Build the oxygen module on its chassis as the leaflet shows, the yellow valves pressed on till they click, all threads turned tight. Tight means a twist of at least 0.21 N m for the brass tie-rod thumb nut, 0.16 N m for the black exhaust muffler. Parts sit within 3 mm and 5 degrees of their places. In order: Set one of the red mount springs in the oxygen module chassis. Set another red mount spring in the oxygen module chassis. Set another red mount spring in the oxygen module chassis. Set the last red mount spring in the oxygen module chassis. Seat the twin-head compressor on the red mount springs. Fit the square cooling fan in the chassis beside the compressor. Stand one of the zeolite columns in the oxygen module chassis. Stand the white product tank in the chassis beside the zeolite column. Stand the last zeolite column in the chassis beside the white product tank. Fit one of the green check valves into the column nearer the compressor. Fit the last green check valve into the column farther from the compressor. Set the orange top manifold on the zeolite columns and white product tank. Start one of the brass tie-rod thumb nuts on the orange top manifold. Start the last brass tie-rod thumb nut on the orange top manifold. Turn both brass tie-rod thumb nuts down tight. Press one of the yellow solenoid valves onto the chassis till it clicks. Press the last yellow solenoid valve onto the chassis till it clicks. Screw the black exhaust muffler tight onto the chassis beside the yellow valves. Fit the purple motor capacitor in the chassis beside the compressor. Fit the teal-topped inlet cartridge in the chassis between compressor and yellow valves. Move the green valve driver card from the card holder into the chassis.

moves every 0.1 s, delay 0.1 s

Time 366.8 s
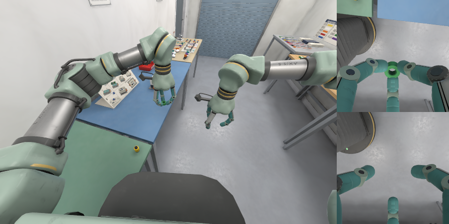C546 R550598336500600500575500566060t500462646i533519646m467519647e610525301 L494586356500600500470500595016t500516646i515492646m487492646e431545331

B493491560
B492490565
B493490563
L500499499500501500500 B494491556
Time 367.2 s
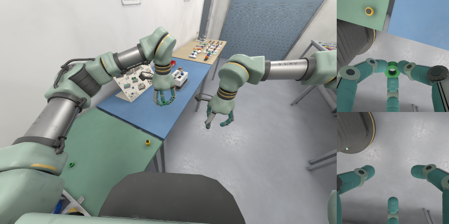C546 R550598336500600500575500566060t500462646i533519646m467519647e611525302 L494585356500600500470500595016t500516646i515492646m487492646e431545332

B495493544
B497496527
B499499512
B499500513
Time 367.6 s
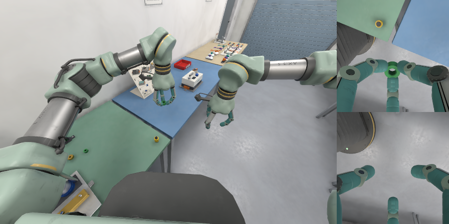C546 R550598336500600500575500566060t500462646i533519646m467519647e610525302 L494586356500600500471500596016t500516646i515492646m487492646e431545332

B498500528
B497500546
B496500558
B495500564
